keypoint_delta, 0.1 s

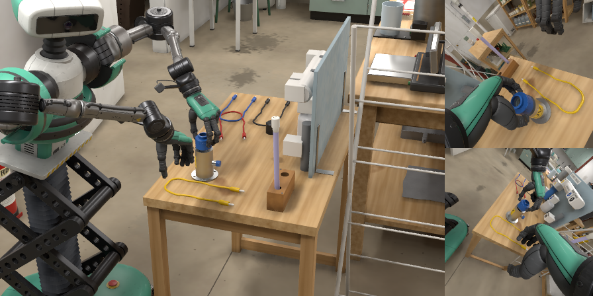R -150 842 1505, 0 100 -1, 44 1 90, 59, tips 15 10 124, 21 84 125, 4 84 125, -12 85 122, -27 84 111. L -73 873 1732, 0 100 0, -71 0 71, 51, tips 14 -14 124, 25 -80 125, 6 -81 125, -10 -42 56, -22 -41 51. Base. Camera 1760, -1 46 89, 100 2 0

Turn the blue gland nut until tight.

R500500500502500503498500495t500500500i500500500m500500500r500500500l499504499 L500500499473501479525501521t501505500i499494500m501495500r500501504l501502506 B500500500
